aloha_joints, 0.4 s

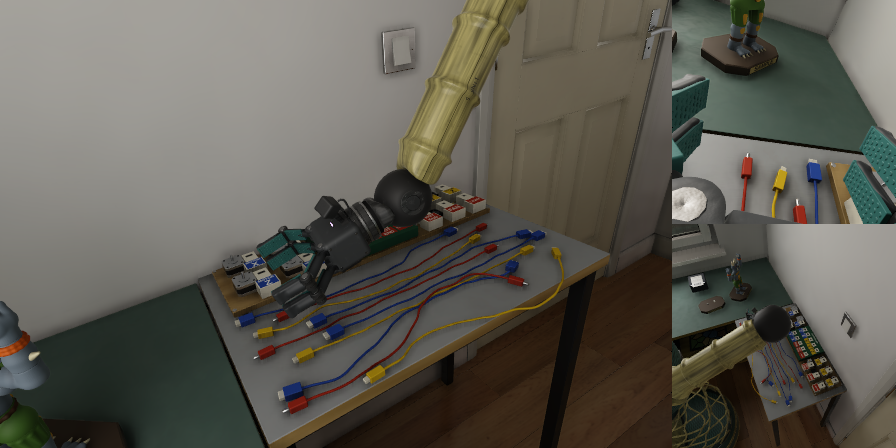R joints 117 7 36 114 124 -35 -16, 658 226 842, 26 90 -35, 96 -27 4, 112. Torso joints 552. Base. Camera 182 390 1174, 76 -46 -46, -56 -82 -11
[2.040, 0.128, 0.629, 1.994, 2.168, -0.619, -0.274, 1.00, 0.552, 0.000, 0.000, 0.000]

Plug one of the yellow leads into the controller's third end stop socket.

[2.039, 0.126, 0.598, 1.998, 2.171, -0.691, -0.234, 1.00, 0.552, 0.000, 0.000, 0.000]
